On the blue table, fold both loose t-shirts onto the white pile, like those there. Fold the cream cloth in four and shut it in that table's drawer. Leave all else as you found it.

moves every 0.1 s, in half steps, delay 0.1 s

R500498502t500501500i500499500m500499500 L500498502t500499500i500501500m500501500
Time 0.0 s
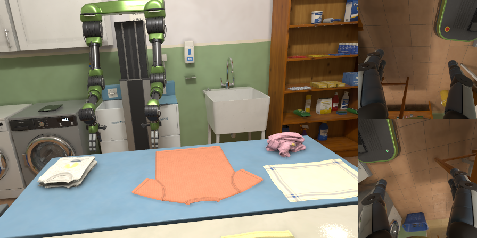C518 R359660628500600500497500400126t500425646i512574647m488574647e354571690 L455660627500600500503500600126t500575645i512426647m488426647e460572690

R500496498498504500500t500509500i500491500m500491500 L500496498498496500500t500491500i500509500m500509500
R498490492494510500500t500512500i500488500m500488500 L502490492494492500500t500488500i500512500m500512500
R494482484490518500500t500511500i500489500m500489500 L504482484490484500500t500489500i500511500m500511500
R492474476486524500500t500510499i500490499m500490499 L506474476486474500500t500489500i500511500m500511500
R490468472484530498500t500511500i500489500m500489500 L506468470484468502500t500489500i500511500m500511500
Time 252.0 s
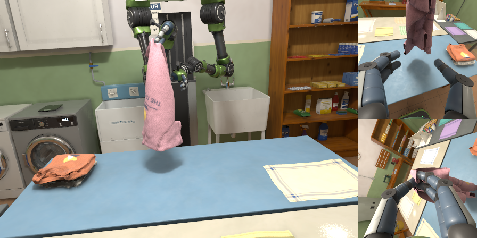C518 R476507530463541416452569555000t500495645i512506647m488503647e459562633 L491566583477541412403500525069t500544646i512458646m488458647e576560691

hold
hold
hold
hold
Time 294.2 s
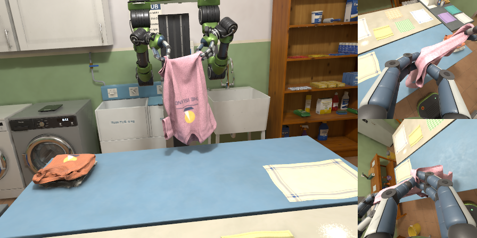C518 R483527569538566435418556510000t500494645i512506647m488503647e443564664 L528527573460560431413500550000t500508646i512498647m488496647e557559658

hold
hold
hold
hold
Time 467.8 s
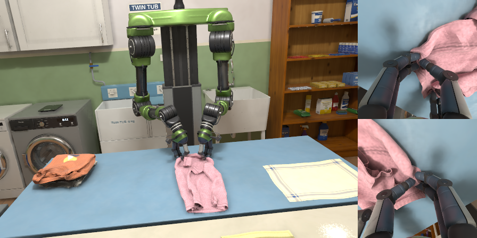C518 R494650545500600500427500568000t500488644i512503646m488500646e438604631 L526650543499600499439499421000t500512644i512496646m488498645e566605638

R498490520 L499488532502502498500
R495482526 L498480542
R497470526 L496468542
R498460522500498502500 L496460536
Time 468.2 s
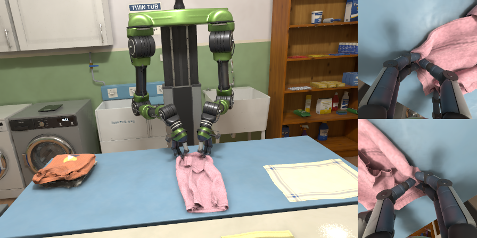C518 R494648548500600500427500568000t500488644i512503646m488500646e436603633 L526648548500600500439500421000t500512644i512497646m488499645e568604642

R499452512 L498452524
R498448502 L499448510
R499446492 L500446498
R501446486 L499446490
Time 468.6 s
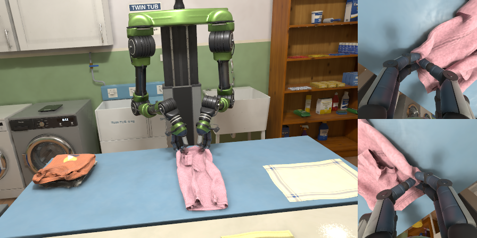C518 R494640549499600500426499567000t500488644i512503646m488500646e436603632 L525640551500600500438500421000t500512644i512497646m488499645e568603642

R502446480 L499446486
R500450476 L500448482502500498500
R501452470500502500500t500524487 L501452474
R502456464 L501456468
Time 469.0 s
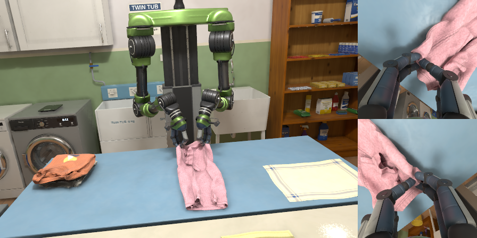C518 R494632546499600500426499568000t500488644i512503646m488500646e440605627 L525631548500600501439501421000t500512644i512497646m488499645e566605637

R502460460 L502460462500498500500
R502464456 L502464458
R503468454 L503468454
R503470452500502500500 L503470452
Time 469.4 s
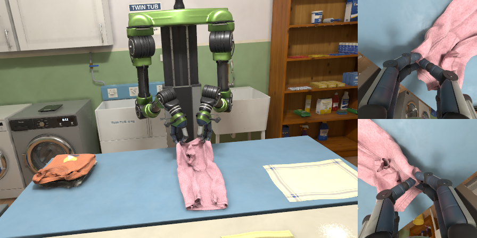C518 R494626539499600500427499568000t500488644i512503646m488500646e445606620 L526626541500600501439501421000t500512644i512497646m488499645e562606629

R503474452 L503474450
R505476452 L503476450
R505478450 L503480448
R503482450 L503482448498498500500
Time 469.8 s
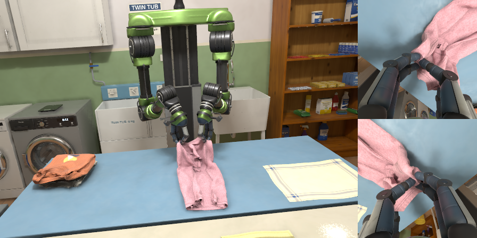C518 R495622530499600500427499569000t500488644i512503646m488500646e449607611 L526622533500600501439501421000t500512644i512497646m488499645e559607619

R503486446500502500500 L503486446
R503490446 L503490446500496500500
R504492444 L502492446
R503494446500504500500 L504494444500496500500
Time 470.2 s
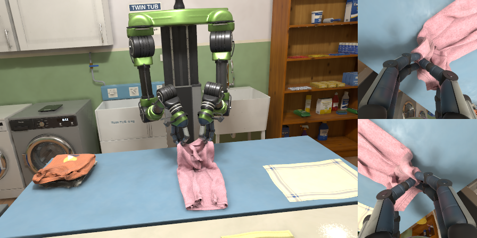C518 R496620520499600501428499569000t500488644i512503646m488500646e453606603 L527620523500600501441501420000t500512644i512497646m488499645e557606611

R504494444 L504494444
R504494444498504500500 L504494444498496500500
R504496444498504500500 L504494444
R503496446 L503496446498496500500
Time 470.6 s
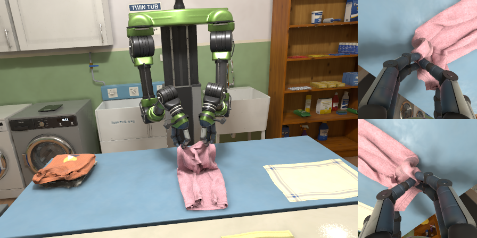C518 R496620512499600501429499571000t500488644i512503646m488500646e456605595 L527619515500600501442501419000t500512644i512497646m488499645e555605603

R503496446 L503496446
R503496446500504500500 L504496444
R504496444 L504498444500496500500
R503496446 L503498446
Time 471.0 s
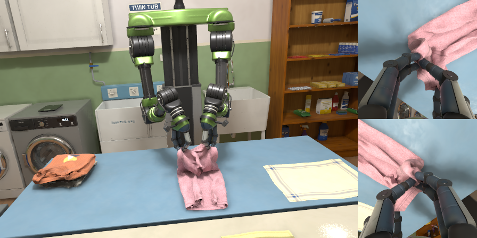C518 R497619503499600501431499572000t500489644i512503646m488500646e458603587 L528619506500600501443501418000t500512644i512497646m488499645e554603595

R503498452498502500500 L503498452
R502498460498502500500 L502498460498498500500
R503498470 L501496470498498500500
R502498478 L502498480
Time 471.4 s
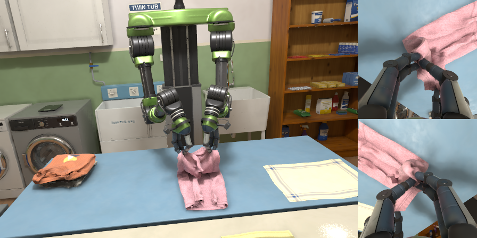C518 R497619496499600501432499573000t500489644i512503646m488500646e460601582 L528619498500600501445501417000t500512644i512497646m488499645e553601589

L501498488
R501498494
hold
hold
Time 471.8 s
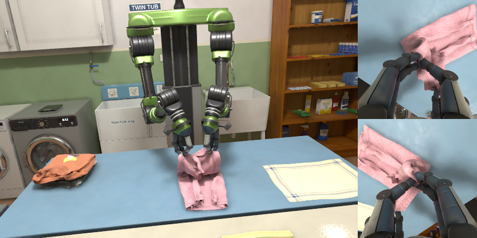C518 R497619494499600500432499573000t500489644i512503646m488500646e460601580 L528619496500600500445500417000t500512644i512497646m488499645e553600588

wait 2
R501500494500502500500 L501498492
R500502484502502500500 L502500482502498500500
R501504468504502500500 L503504468504498500500
R502506456504502500500 L502506456506498501500
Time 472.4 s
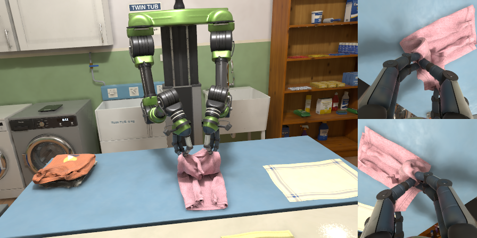C518 R498620492499600501432499574000t500489644i512503646m488500646e461600578 L528619494500600501445501416000t500512644i512497646m488499645e553599585

R503510448506502501500 L503510450506498501500
R502510446506502501500 L503510446506498501500
R502512446506502501500 L503512446
R502512446504502498500 L505514446504498500500
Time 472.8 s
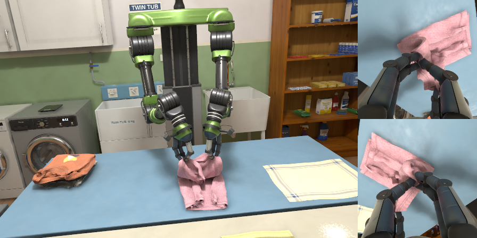C518 R498622483499600505433495574000t500489644i512503646m488500646e462596570 L529621485500600505446504416000t500512644i512497646m488499645e552596577

R502514446504502498500 L503516448504498500500
R501516448504502498500 L503516448506498503500
R503518448504502500500 L503518448504496500500
R503518448504504500500 L505518448504496500500
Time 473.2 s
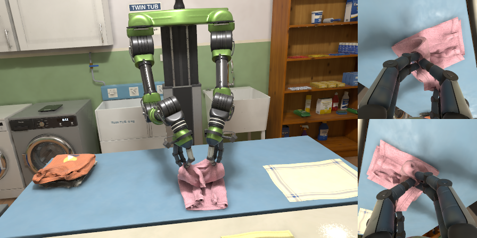C518 R498624474500600508434494575000t500489644i512503646m488500646e464592563 L529624477499600508447507415000t500512644i512497646m488499645e552591570

R503518448 L505520448502496500500
R503520448502504500500 L505520448502496500500
R503524450502504500500 L503522450502496500500
R503526452502504500500 L503524452502496500500
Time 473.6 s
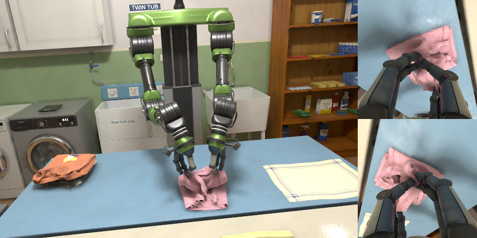C518 R499628465499599510435492576000t500489644i512503646m488500646e465586555 L530628468499599510449508414000t500512644i512497646m488499645e551586562

R503528454502504502500 L503528454502496500500
R502530456502504502500 L504532456
R502536462500504500500 L504536460500496500500
R501540468 L503540466
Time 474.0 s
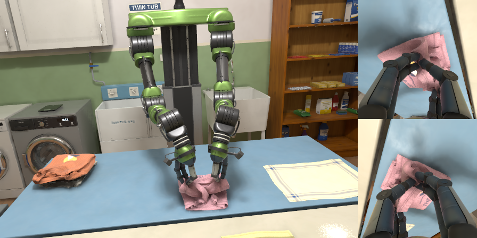C518 R499633458499599512437490577000t500489644i512503646m488500646e466580549 L531633460499599512451510414000t500511644i512497646m488499645e551580555

R500538476496502500500 L502538476496498500500
R502534482 L502534484
R501528490 L501526490
R501520494 L501518494
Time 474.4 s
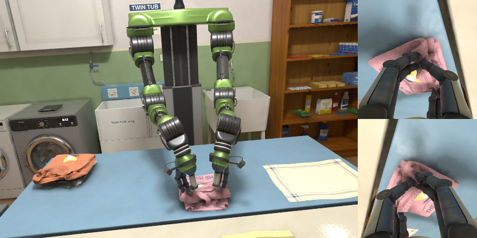C518 R500639454499599511438491578000t500489644i512503646m488500646e467577546 L531639457499599511452509413000t500511644i512497646m488499645e551577552

L500512498
R500504500498500500500 L500506500498500500500
hold
hold
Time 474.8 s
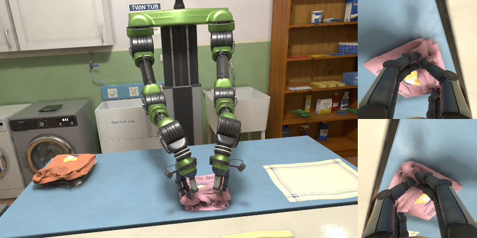C518 R500641453499599510438491578000t500489644i512503646m488500646e467577545 L531641456499599510452508413000t500511644i512497646m488499645e551576552

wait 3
Rt500521489i500485492m500484491 Lt500479489i500516491m500514492
Rt500507496i500500497m500501497 Lt500493496i500501497m500499498
Rt500490500i500517500m500519500 Lt500510500i500483500m500481501
Rt500483502i500521501m500521501 Lt500517501i500480500m500479501
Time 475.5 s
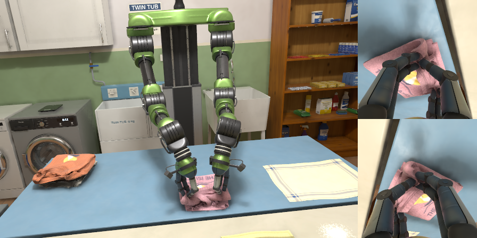C518 R500641453499599510438492578000t500489643i512507645m488504645e467577545 L531641456499600510452508413000t500511643i512493645m488495645e551576552

Rt500480503i500523501m500526501 Lt500520502i500476500m500474501
Rt500488502i500514501m500516501 Lt500511502i500486501m500485501
Rt500496500i500506500m500508500 Li500494501m500493501
hold
